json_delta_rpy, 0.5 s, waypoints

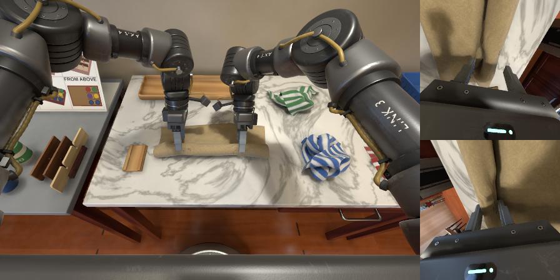R 482 -104 851, -62 1 -79, 79 -1 -62, 34. L 489 99 874, -37 2 -93, -93 1 37, 64. Base. Head 0 54. Camera 123 0 1391, 58 0 -81, 0 -100 0

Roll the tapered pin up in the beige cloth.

{"right": {"position": {"x": 0.1, "y": -0.1, "z": -0.3}, "grip": 0.28}, "left": {"position": {"x": -9.3, "y": -0.9, "z": -0.4}, "rotation": {"roll": -0.5, "pitch": -20.3, "yaw": 0.2}}, "base": {"forward": -0.1, "left": 0.0, "turn_left": 0.0}, "head": {"pan": 0.1, "tilt": 0.0}}
